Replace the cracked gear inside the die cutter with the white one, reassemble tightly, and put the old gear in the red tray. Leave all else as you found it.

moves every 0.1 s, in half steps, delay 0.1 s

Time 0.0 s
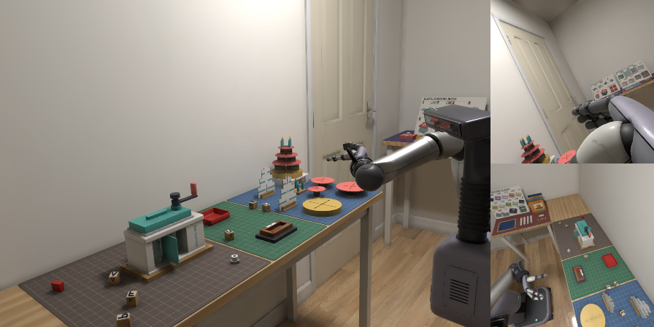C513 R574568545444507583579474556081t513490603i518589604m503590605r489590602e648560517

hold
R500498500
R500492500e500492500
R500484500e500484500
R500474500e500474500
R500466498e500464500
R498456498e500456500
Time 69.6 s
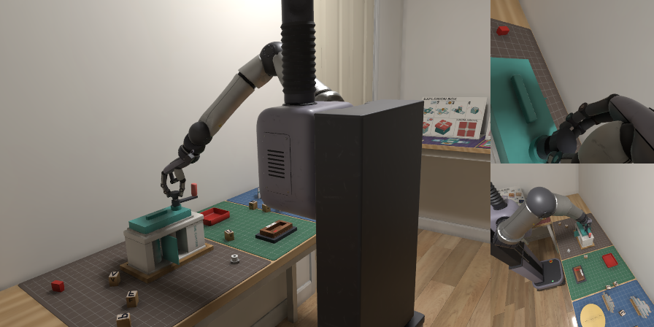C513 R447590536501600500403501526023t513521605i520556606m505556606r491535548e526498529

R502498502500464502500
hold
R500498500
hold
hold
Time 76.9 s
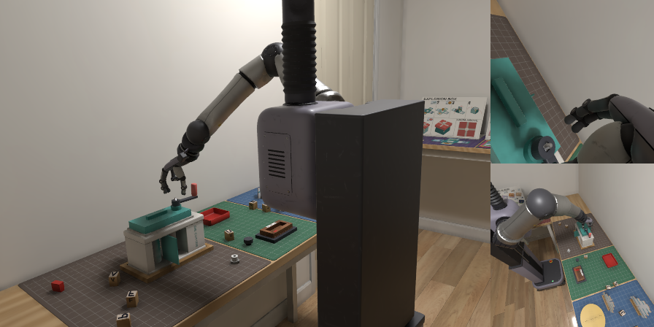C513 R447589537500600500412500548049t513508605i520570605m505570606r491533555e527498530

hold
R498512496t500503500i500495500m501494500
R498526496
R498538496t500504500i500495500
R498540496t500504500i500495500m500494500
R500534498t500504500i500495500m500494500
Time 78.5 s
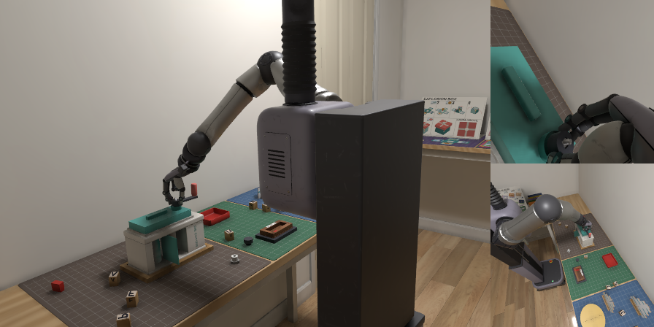C513 R447597537500600500412500548019t513521605i520553605m505552606r491534555e524503533

hold
Rr500500498
Rm500491496r500500498
Rr500500498
hold
R498498496r500501498
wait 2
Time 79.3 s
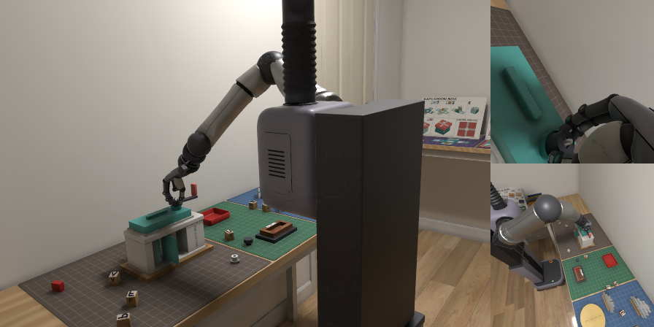C513 R447597537500600500412500548018t513522604i520553605m505552605r491534550e524503533

R500474496r500501498
R500452498500502500500
R509434507500506500500
R522436521500514500500
R543474547500524500500
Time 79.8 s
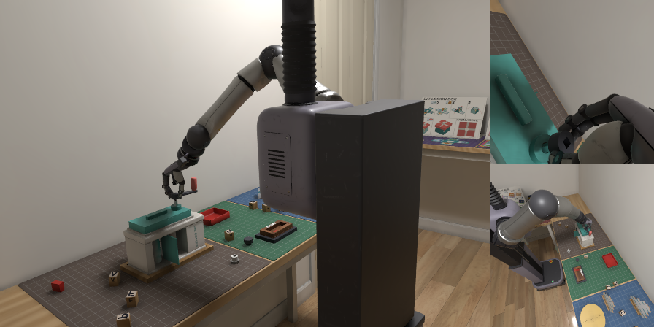C513 R447590537500600500413500549018t512522604i520553605m505552605r491535547e525500531

R562520570500536500500
R574558586500544498500
R580574590500548500500e530548548
R580580592502548500500e530554550
R582582590502548500500e530560548
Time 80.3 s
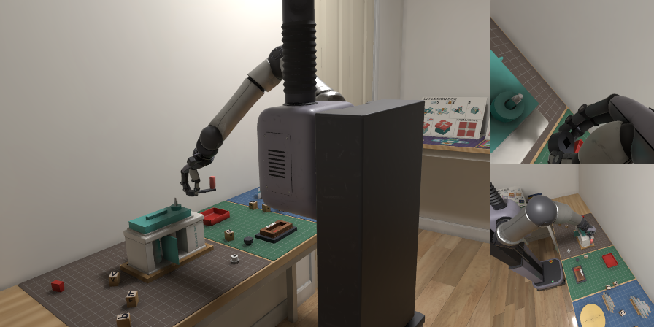C513 R459596551500600500428500569018t512522604i520553605m505552605r491535547e532500534

R582582592502548498500e527560544
R584582593502548498500
R582580592502548498500
R584582591502548500500
R582582590502548500500
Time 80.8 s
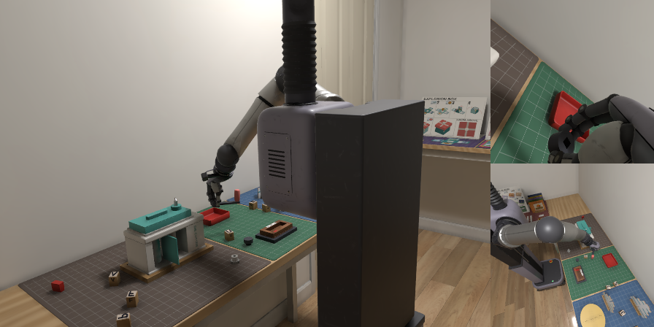C513 R475612570501600500454500589018t512522604i520553605m505552605r491535547e537512543

R578584586500546500500
R561588566500536500500
R541592543500524498500
R520582521502512498500
R507564507
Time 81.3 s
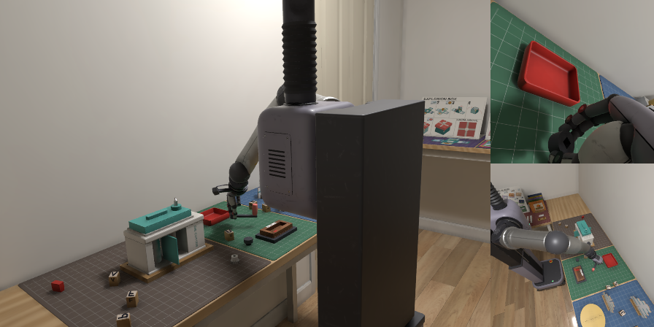C513 R488628584501600500477500597018t512522604i520553605m505552605r491535547e538525547

R502538500502502500500
R500518498
hold
hold
hold
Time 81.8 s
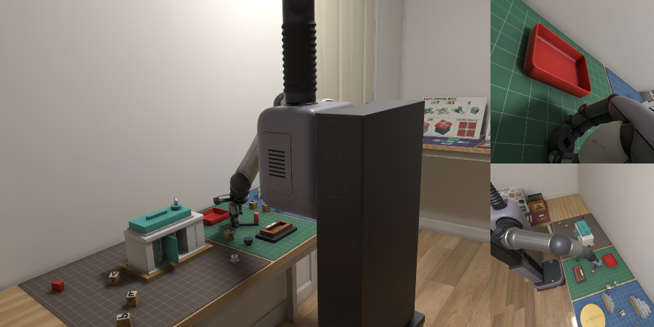C513 R489637585501600500479500598018t512522604i520553605m505552605r491535547e535532548

Rt502513497i499493498m500493497r500501500
Rt500504499i500498499m500498499r500501500
Rt500499500i500501500m500501500r500499500
Rt500498500i500502500m500502500r500499500
Rt500497500i500503500m500503500
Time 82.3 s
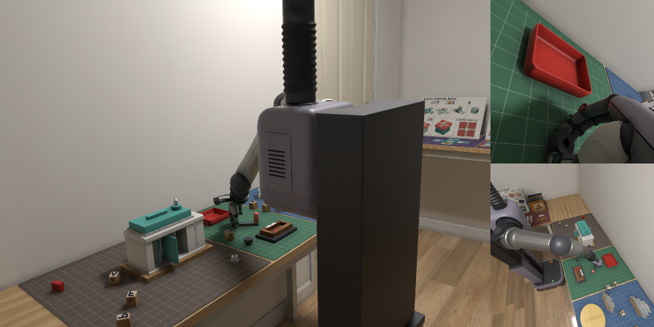C513 R489637585501600501479500598021t513520604i520554605m506553606r491535547e535532548

Rt500496500i500504500m500504500
Rt500492500i500510500m500512500r500499504
Rt500495500m500510500
Rr500498505
Rr500500505
hold
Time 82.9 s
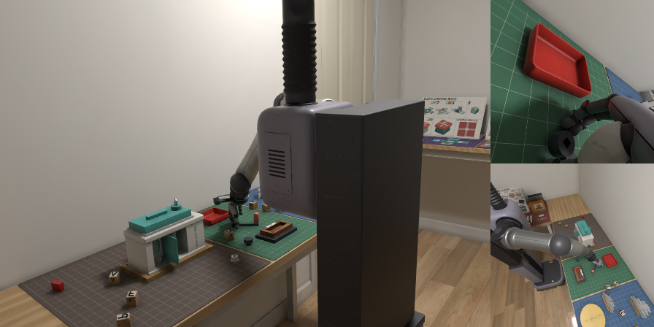C513 R488637585501600500479500598038t512513604i520564605m506565606r491534551e535532548

hold
R500494498r500500501
R498474498
R495450493500498500500e516466500
R479424475500492500500
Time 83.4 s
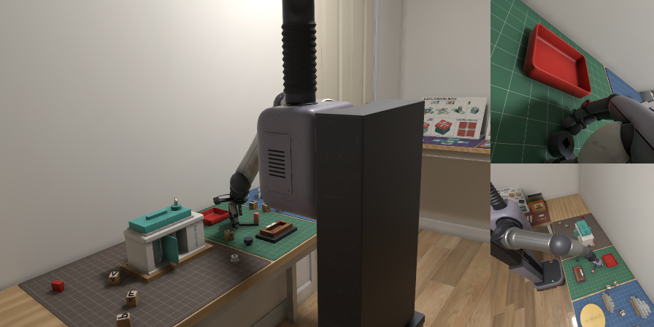C513 R488636585501600500479500598039t512513604i520565605m506565606r491534555e535531548

R462410451500484500500
R442406429500478500500
R430410415500474500500
R423414406500472500500
R421416404500470500500e477442471
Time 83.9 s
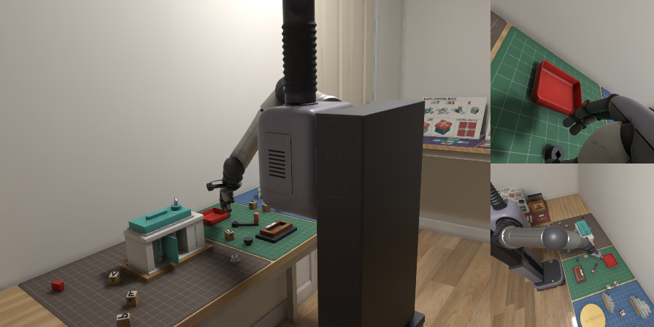C513 R481620576501600501470500595039t512513604i520565605m506565606r491534555e536519545

R421416404500470500500
R419414404498470500500
R419414404498470500500
R419416404500470500500
R419416404500470500500
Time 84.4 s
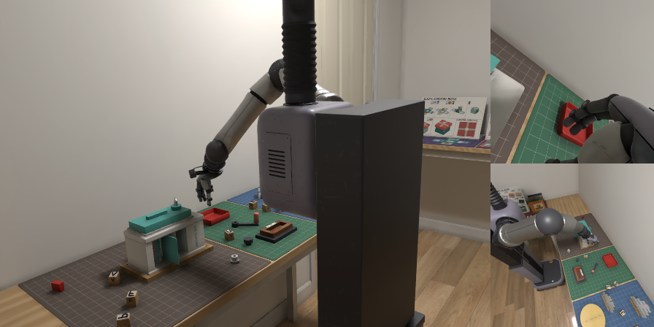C513 R467605560500600501453500588039t512513604i520565605m506565606r491534555e531508539

R419418404500470500500
R417426401498468500500
R414438397498468500500e462482463
R414464397500468500500
R419492404500470502500
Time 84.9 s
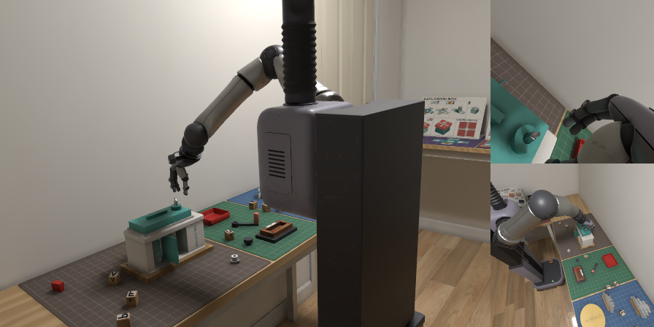C513 R449589539501600500434500575039t512513604i520565605m506565606r491534555e525499530

R440520426500478500500
R463536453500486502500
R483532478
R495520491
hold
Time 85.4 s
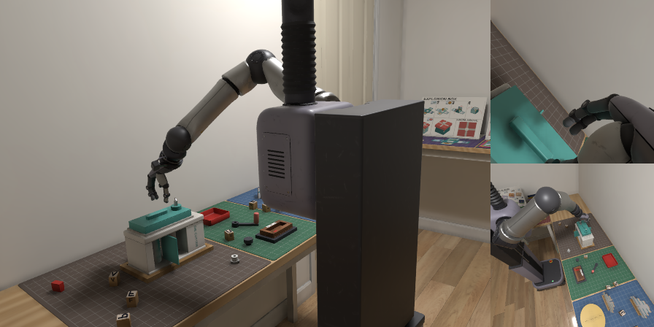C513 R438591526500600500424500565039t512513604i520565605m506565606r491534555e515503526

hold
hold
R500512498t500504500i500496500m500495500
R500526500t500505500i500495500m500494500
R502538500498500498500t500505500i500495500m500494500
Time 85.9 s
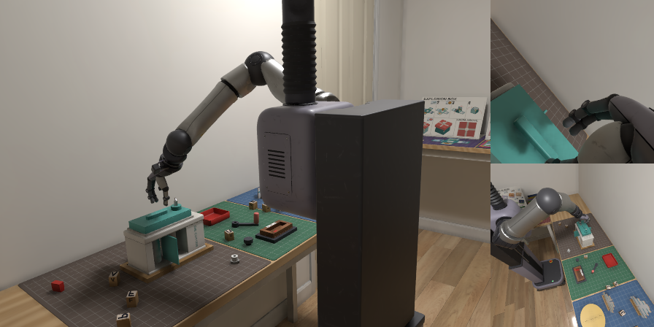C513 R438593526500600500424500565036t512515604i520563605m506563606r491534555e515503526

R502540500t500505500i500495500m500494500
R500532500t500504500i500495500m500494500
R500524498500500500500t500504500i500495500m500494500
R500514498t500504500i500495500m500494500
Rt500504500i500495500m500494500
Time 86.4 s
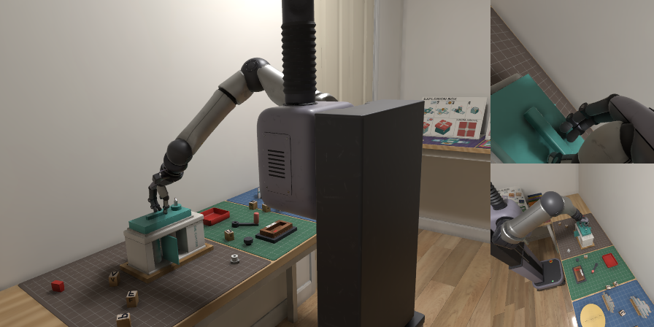C513 R438600526501600500424501565021t513521605i520555605m506554606r491534555e512507526

Rt500505500i500495500m500494499
Rt500505500i500495500m500494499
Rt500505500i500495500m500494500
Rt500505500i500495500m500499500
Rt500500499i500494500
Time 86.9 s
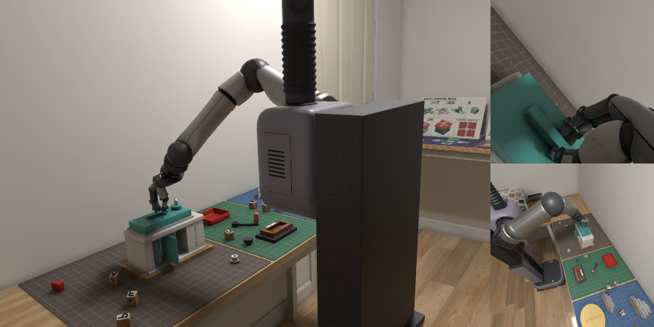C513 R438600526500600500424501565010t513526605i520549606m506548606r491534555e512508527

Rt500506498i499498499m499496498
Rt501512496i498495497m499492496r500500498
Rt502518494i498492496m499489495
R502494498t502518494r500500497
R502476498
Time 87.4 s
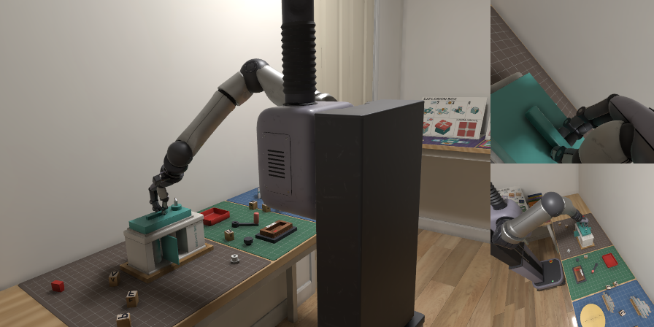C513 R438600526500600500424501565007t513527604i520547605m506547606r491534554e512508527

R500454498r500500498
R500428498i498492497r500500498
R500410496r500500498
R505400493
R514402484r500501498
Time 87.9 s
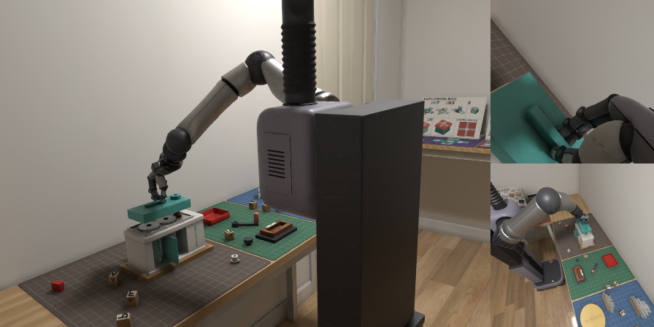C513 R438590526500600500424501565007t513527604i520547605m506547606r491534550e515503526

R539426458
R565454431
R585486410r500501498
R592508402
R588538406498500498500
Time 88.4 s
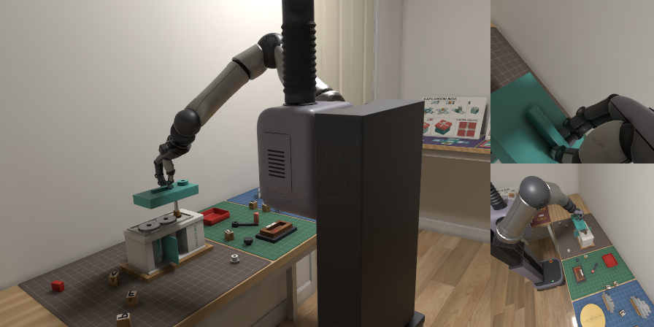C513 R446579518500600500424500565007t513527604i520547605m506547606r491535548e523493523

R577568415
R559596429e448532494
R544616439
R534626448498500500500
R530630449
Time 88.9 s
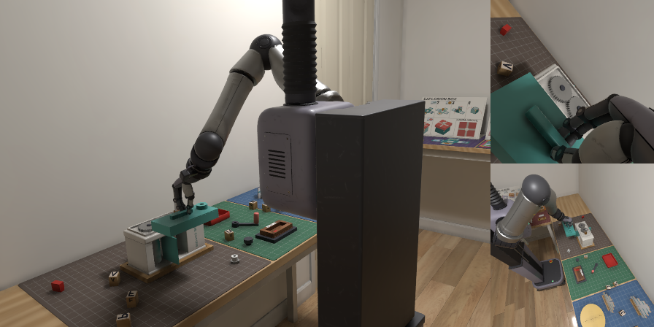C513 R461594501501600499424501565007t513527604i520547605m506547606r491536547e519493520

R530630451
R528628455498498500500
R520620466
R513608479
R507586489e466584498
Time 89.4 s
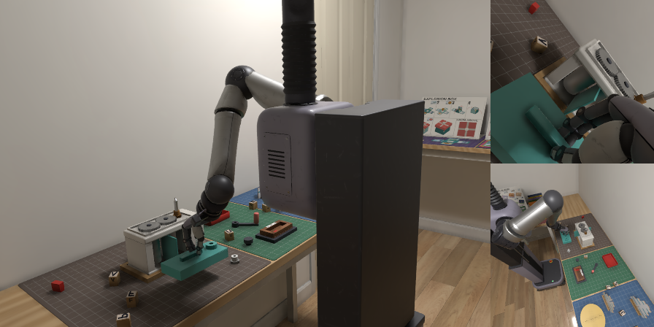C513 R466619493501600498424502565007t513527604i520547605m506547606r491536547e502512518

R503564494
R502538498
hold
hold
hold
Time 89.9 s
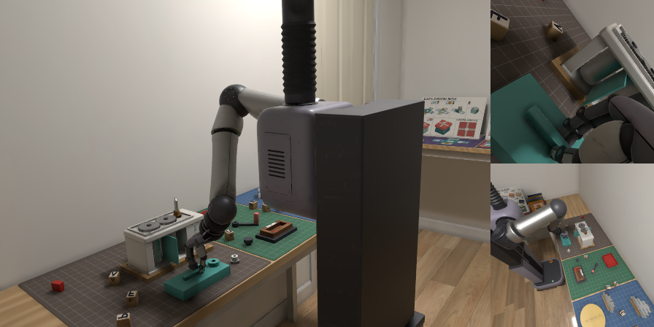C513 R466630492501600498424502565007t513527604i520547605m506547606r491536547e498524518

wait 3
R500500500
hold
hold
Rt500509497i499496498m499495498
Rt499500500i500500501m500500501
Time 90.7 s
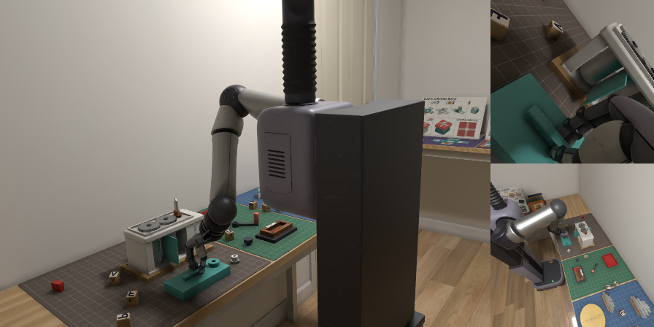C513 R466630492501600498424502564007t513527604i520547605m506546606r491536547e498524518

Rt500499500i500502500m500502500
Rt500498500i500503500m500503500
Rt500497499i500504499m500504499
Rt500493500i500509500m500511500r500499502
Rt500490500i500512500m500514500r500499504
Rt500494500m500511500r500499504
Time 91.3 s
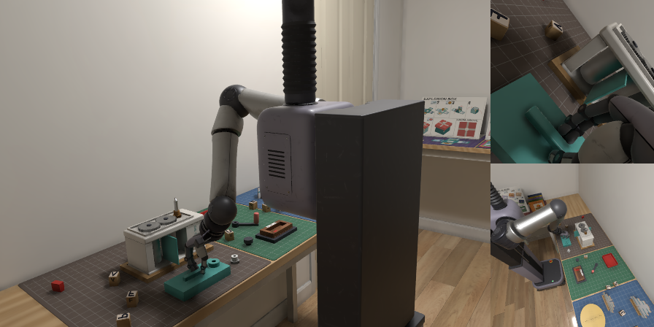C513 R466630492501600498424502564020t513521604i520554605m506554606r491535548e498524518

Rr500499505
Rm500503500r500499505
Rm500501500
hold
R500492500m499500500
R500480500m500499500
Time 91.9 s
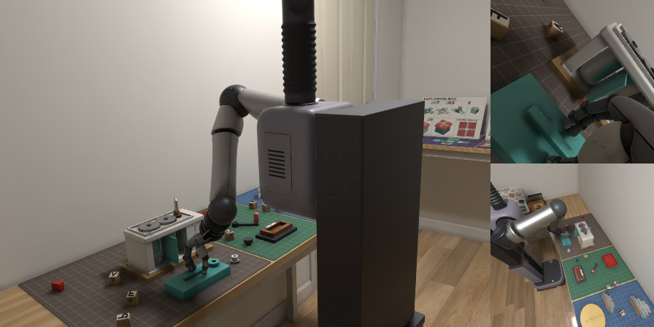C513 R466630492501600498424502564033t513517604i520562605m506563605r491533555e498524518

R500466498
R500456498
R500458498
hold
hold
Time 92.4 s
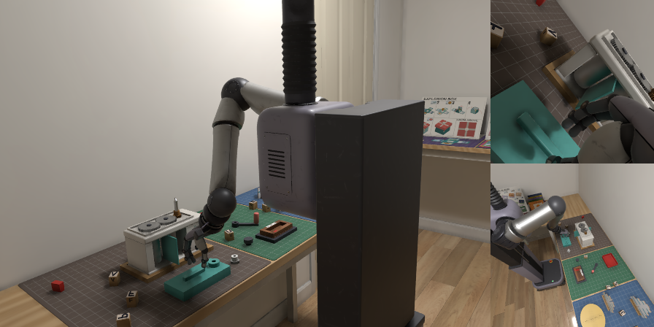C513 R466624492501600498424502564033t513517604i520562605m506562605r491533555e499519518

hold
hold
hold
Rt500499500i500502500
Rt500494501i499508501m499492495
Rt500484501i496518501m498482483
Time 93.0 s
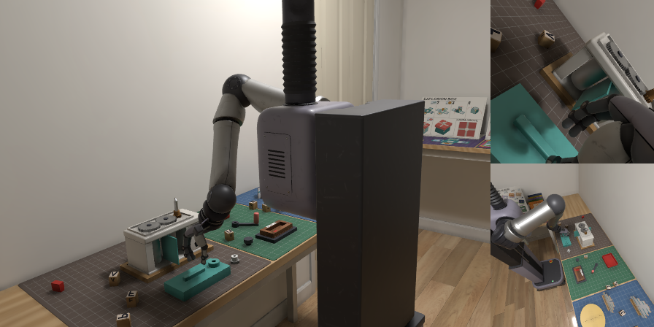C513 R466623492501600498424502564033t513516604i520563605m506562605r491533555e500517518

Rt500477499i496522499m499476467
Rt500479498i495519497m501483464
Ri495511497m501493476
Ri497505499
Rm500500496
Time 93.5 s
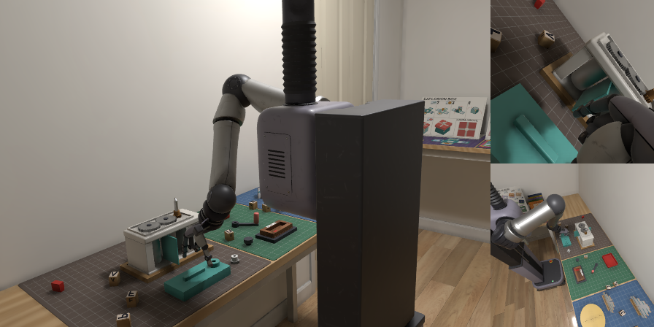C513 R466623492501600498424502564059t512491603i514589604m505537565r491533555e500517518

hold
hold
R500486514495504507500t500513501i499492501
R498470530490510513500t500516501i499488501
R496450554485516524500t500515501i500488501
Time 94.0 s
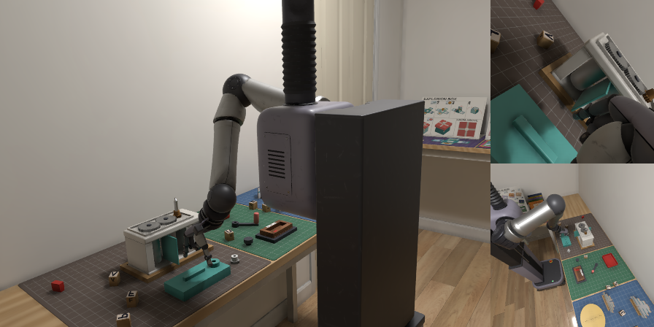C513 R466623492501600498424502565056t512492604i513586605m505537563r491533555e500517519

R496434570480520530500t500512500i500493499
R494424580478524536500t500506500i500493499
R494420584475524537500i500501500
R494424584475526539500t501509499i501494500m500500499r500500499
R494428586475526539500t500499500i500499500m501500500r500501500
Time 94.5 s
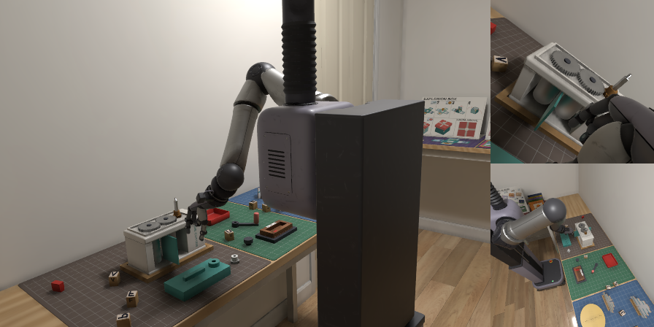C513 R464609507478596485434497575032t512510604i512572606m505537563r491533555e516510532

R492438584475526537500t500505500i500493500m500500499
R492448586475524537500t500498500i500498499m500500501r500500501e620526557
R492460584475524537500t500505500i500496500m499500500e613542550
R492468586475526539500t500498500i500500499e605552545
R492474586475526539500i500501500e594556536
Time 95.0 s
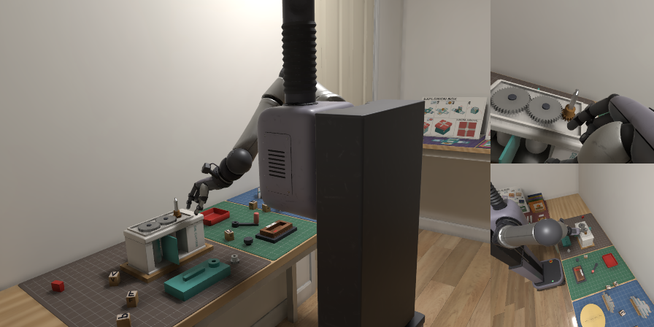C513 R462598523451584475449496586024t513514604i513566605m505537562r491534556e539512544

R490478581475526539500i500501500e583560528
R483494574478524536500m501500500e562566524
R476512562480520532500
R469528539487514523500
R468538514
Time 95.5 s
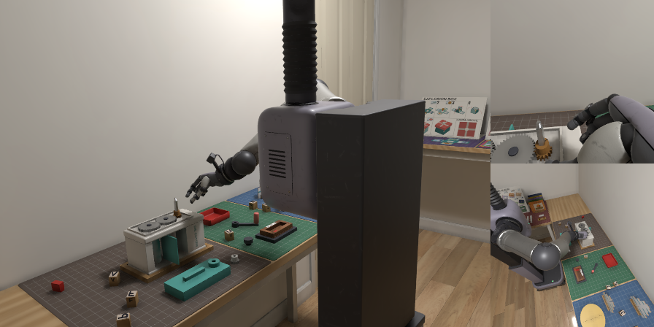C513 R459595537430566473463499593027t513512604i513567605m505537562r491534556e554524549

R476532499
hold
hold
hold
hold
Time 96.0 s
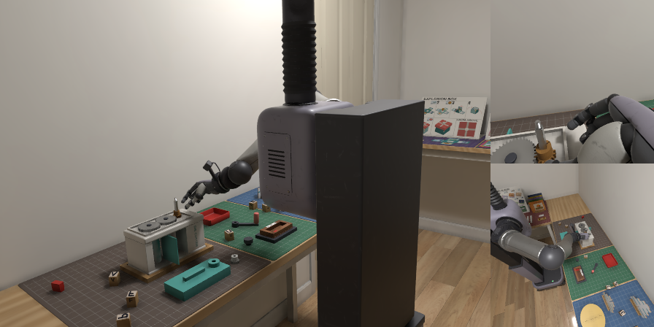C513 R454600539426561473466500594027t513512604i513567605m506537562r491534556e551530550

R489508495t500504500i500496500
R477516489500502498500t500505500i500495500
R467524486t500505500i500495500
R466526484t500504500i500495500
R471522486t500504500i500495500
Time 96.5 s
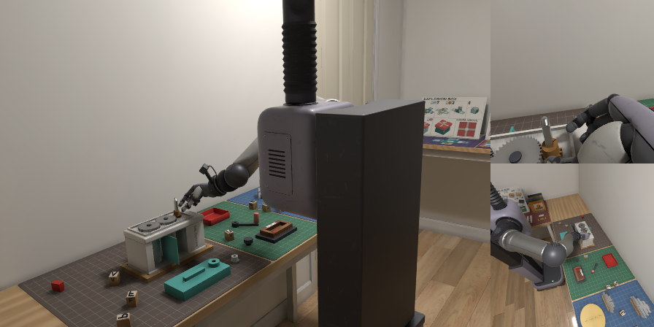C513 R451602538426562474467500594021t513516604i513562605m506537562r491534556e547531550

R479514489t500504500i500495500
Rt500504500i500495500
Rt500504500i500495500
R498500498t500504500i500495500
Rt500504500i500495500
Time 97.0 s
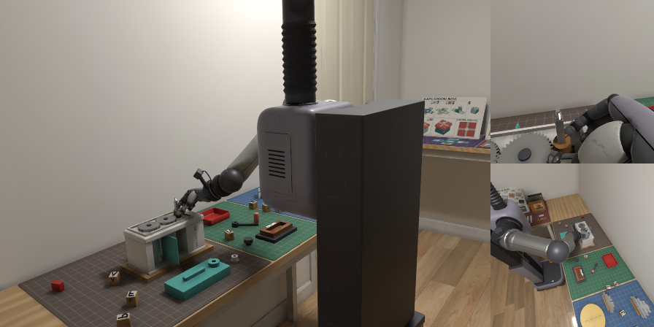C513 R448605537426562474467500594012t513522605i513555605m506537562r491534556e542534550

Rt500504500i501495500
Rt499500500i500498500
Rt500505498i501494498r500500499
Rt501511497i502489496m500500497r500500497
Rt501515496i502486495
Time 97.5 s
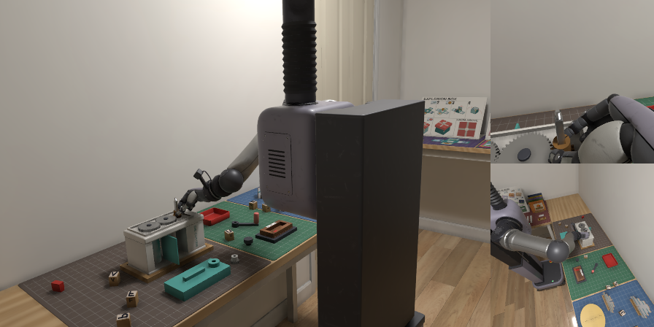C513 R448605537426562474467500594008t513524604i513552605m506537562r491534555e542534550

Rt501514496i502487495
Rt501514496i502486495m500500497r500500498
Rr500500498
R500488498m500500497r500500498
R500466498
R500442498m500500497r500500498
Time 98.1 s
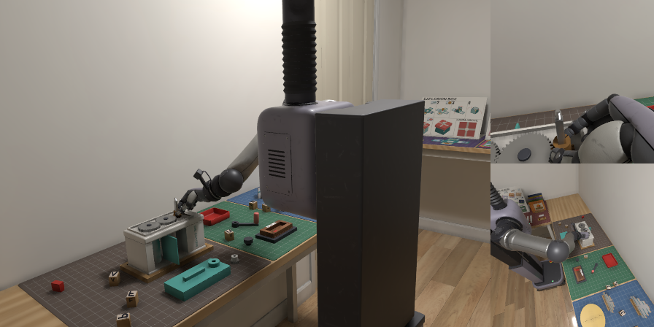C513 R448605537426562474467500594006t513525604i513551605m506537558r492534552e542534550

R500420496
R500408498500502500500
R502402502m500501498r500501498
R507424525500506498500
R515466560500514496500
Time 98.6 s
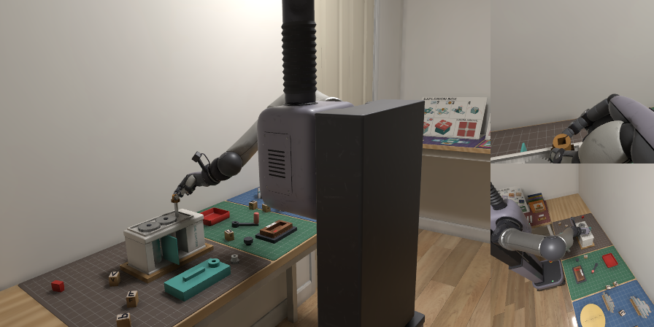C513 R448591537426562475468500595007t513525604i513551605m506537554r491534549e545523549

R523510591500522496500
R527538610501526494500t502514496r500501499
R530552616501528494500
R530556618501530494500e511536509
R530558618501530494500
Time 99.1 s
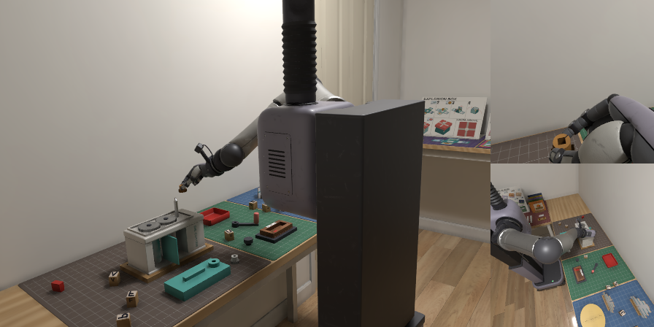C513 R452591554425564484480501598007t513525604i513551605m506538553r491536547e550521549

R530558618501530494500
R532558621501528494500
R532558619501528494500
R530558618501528494500
R530558618503530494500
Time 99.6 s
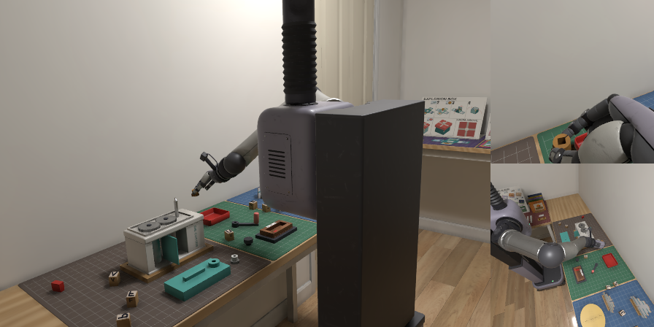C513 R458602578426567499500501600007t513525604i513551605m506538553r491536547e550529550

R527562610503528494500
R525572594503524494500
R518574569500518496500
R511570540
R506552519
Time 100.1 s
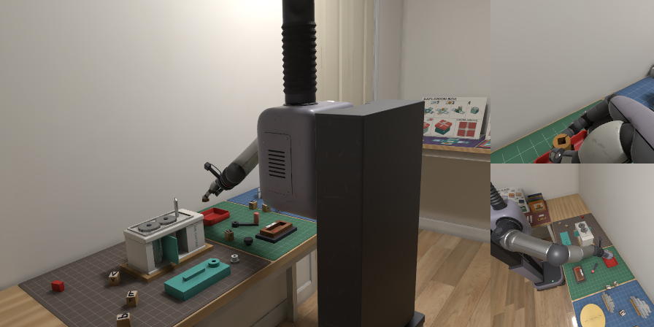C513 R463616599429570512517500599007t513525604i513551605m506538553r491536547e543538550

hold
R502512500
hold
hold
hold
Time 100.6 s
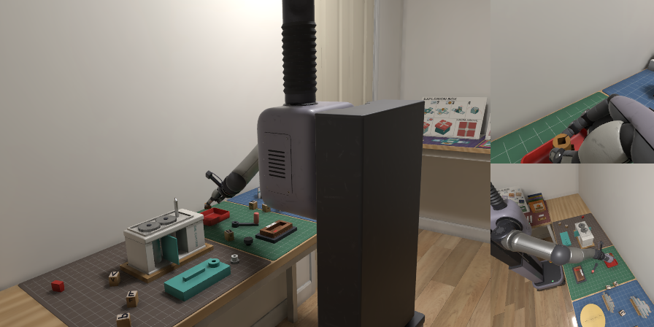C513 R464623602430570513519501598007t513525604i513551605m506538553r491536547e540543549

hold
hold
R498496496
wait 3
R504516497
R507534495502500500500
R509548495
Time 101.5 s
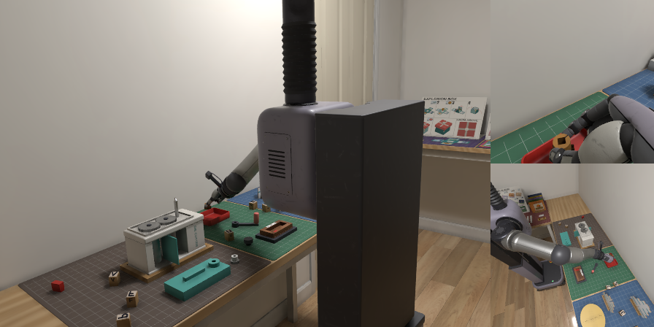C513 R464624602430570513519500598007t513525604i513551605m506538553r491536547e540543549

R507550495
R504544497
R502536496
R500524498
R500512498
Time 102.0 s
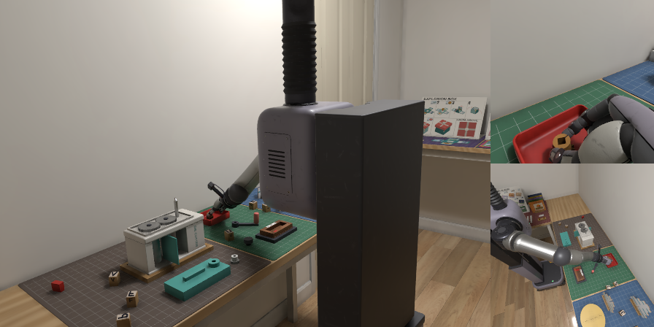C513 R465632602430570514519500598007t513525604i513551605m506538553r491536547e539550548

hold
hold
hold
Rt501507498i501493498
Rt499500500i500499500
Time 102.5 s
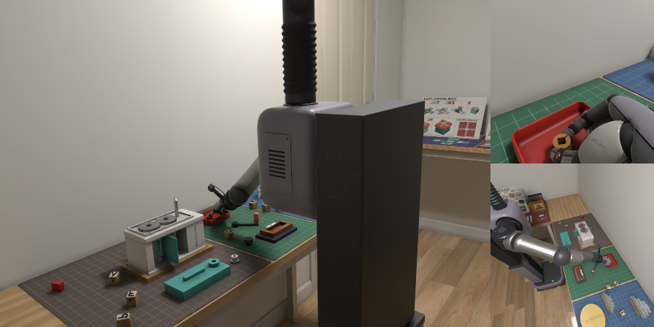C513 R465634602429570514519500598007t513525604i513551605m506538553r491536547e538552548

Rt500498500i500501500
Rt500497500i500503500
Rt500497500i500504500
Rt500493500i500509500m500500502r500499502
R500496498t500486500i500516500m500499505r500499504
